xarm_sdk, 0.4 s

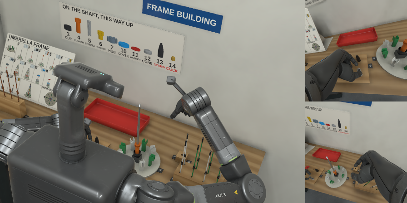R 489 -92 381, 5 49 -87, 100 -9 0, 11, tips 15 29 125, 16 66 126, 7 44 74, -10 40 66, -21 39 60. L 469 270 87, 12 -33 -93, -94 -34 0, 10, tips 15 -29 125, 15 -64 126, 7 -44 74, -10 -40 66, -21 -39 60. Base. Camera -572 -457 1247, 74 32 -59, 44 -90 6
right.set_servo_cartesian([488.7, -92.2, 380.8, 179.9, -29.8, 84.8])
right.set_gripper_position(100)
right.move_thumb(14.7, 28.5, 124.5)
right.move_index(15.6, 65.8, 125.9)
right.move_middle(6.6, 43.9, 74.5)
right.move_ring(-9.7, 40.4, 65.8)
right.move_little(-21.0, 39.0, 59.8)
left.set_servo_cartesian([469.3, 270.3, 86.5, -180.0, -20.9, -70.0])
left.set_gripper_position(88)
left.move_thumb(15.2, -29.2, 124.8)
left.move_index(15.1, -64.5, 125.6)
left.move_middle(6.6, -43.6, 74.4)
left.move_ring(-9.7, -40.3, 66.0)
left.move_little(-21.2, -39.1, 59.8)
base.move(0.0, 0.0, 0.0)

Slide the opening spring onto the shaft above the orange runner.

right.set_servo_cartesian([488.8, -92.2, 380.7, 179.9, -29.8, 84.8])
right.set_gripper_position(101)
right.move_thumb(14.6, 28.7, 124.5)
right.move_index(15.5, 65.7, 125.9)
right.move_middle(6.6, 43.9, 74.6)
right.move_ring(-9.8, 40.6, 65.7)
right.move_little(-20.8, 39.0, 59.9)
left.set_servo_cartesian([468.4, 269.5, 56.0, -180.0, -20.8, -69.9])
left.set_gripper_position(86)
left.move_thumb(15.1, -28.7, 124.4)
left.move_index(15.3, -64.5, 126.0)
left.move_middle(6.5, -43.6, 74.5)
left.move_ring(-9.8, -40.2, 66.4)
left.move_little(-20.9, -39.0, 60.1)
